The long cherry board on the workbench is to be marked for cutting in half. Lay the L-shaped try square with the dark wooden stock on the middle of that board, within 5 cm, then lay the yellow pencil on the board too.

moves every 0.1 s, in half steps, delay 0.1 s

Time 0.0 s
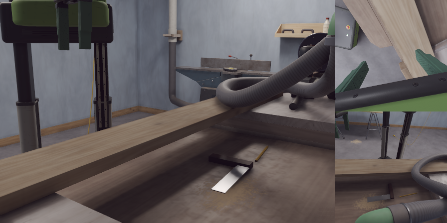C513 R447508440499600492561495421110e437442468

hold
R507500512504504501500
R519500532510512502494
R546500545512522501500
R580500549511532497495
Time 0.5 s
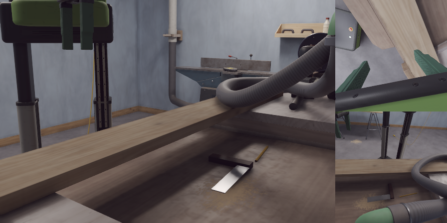C513 R449509443498600496558498419104e439442469

R606500546508540494500
R619500543506542491494
R622500539505544489500
R625498536503544488495
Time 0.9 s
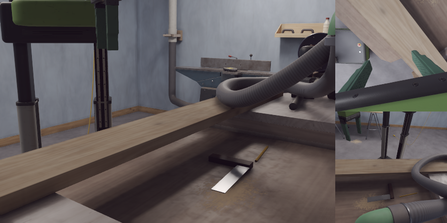C513 R466509452501600500537500407093e451442472

R624498532503544488500
R625498530503542486494
R624498525502542486500
R625498521502542486495
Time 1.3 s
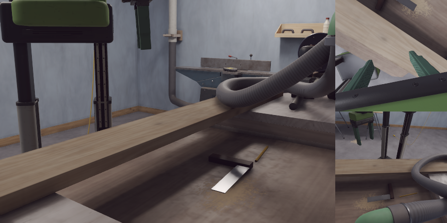C513 R488508457507600501512500401082e466442476

R623496519499544487500
R624496515499544487494
R621496512499544487500
R620494508497542487495
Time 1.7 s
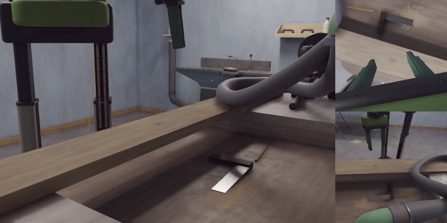C513 R510508461514599497485500401071e481442481

R616494505497542487500
R615494502495542488494
R603494501497540489500
R587494499496534491500
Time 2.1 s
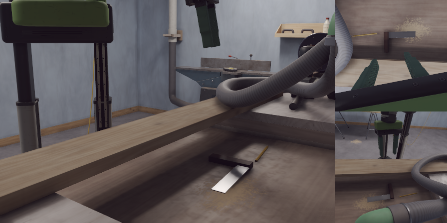C513 R530507462519598491460499408060e497442484

R565496498498526493500
R546496499497518495500
R527498499
R513498499499504498500
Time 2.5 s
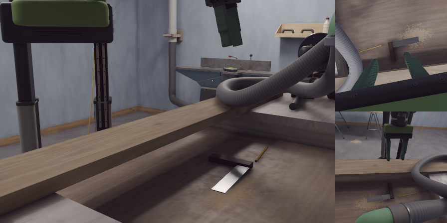C513 R542507462521597486446500416060e508442487

hold
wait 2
R500502500
R500508500e500508502
R500518500e500518500
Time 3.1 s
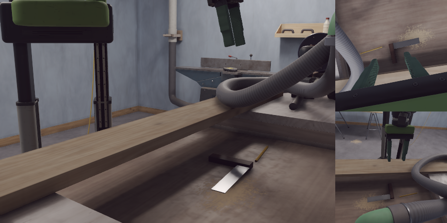C513 R542506462521597486445500416060e508442487

R500528500e500528500
R500540500e500540500
R500548500e500548500
R500558500e502552499
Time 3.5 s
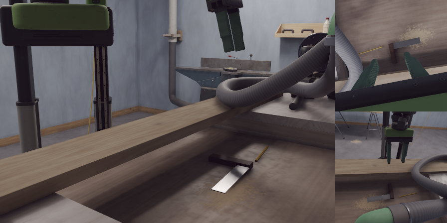C513 R542511462521597486445500416060e508446487

R500566500e505554497
R500568500e507556496
R500566500e502556499
R500566500e502554499
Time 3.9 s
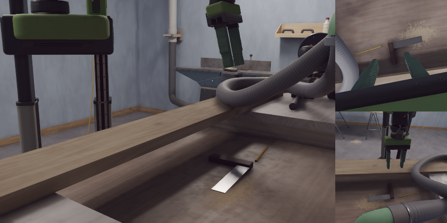C513 R542521462521597487445500416060e509456487

R500564500e500554500
R500568498e502554499
R500568498e502554499
R500568500e502554499
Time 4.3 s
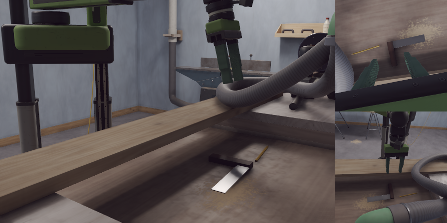C513 R542531462520597487445500416060e509466487

R500568500e500554500
R500568500e500554500
R500568500e500554500
R500568500e500554500
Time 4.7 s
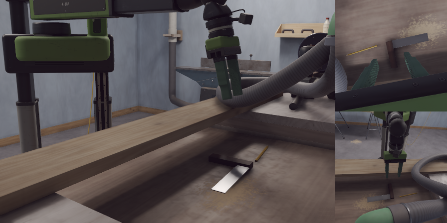C513 R542541462520597487445500416060e509476487

R500566500e500554500
R500566500e500554500
R500566500e500554500
R500566500e500554500
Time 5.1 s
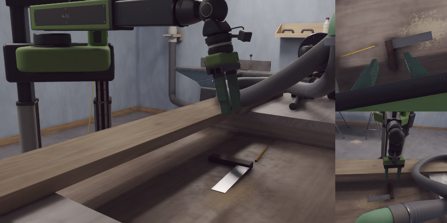C513 R542551462520597487445500416060e509486487

R500568500e500554500
R500566500e500554500
R500566500e500554500
R500566500e500554500
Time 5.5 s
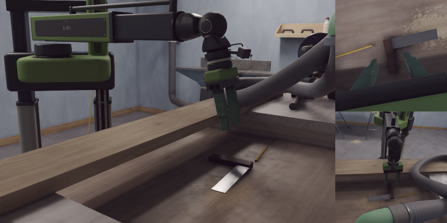C513 R542561462520597487445500416060e509496487

R500566500e500554500
R500566500e500554500
R500560500e498554501
R500552500e493554504
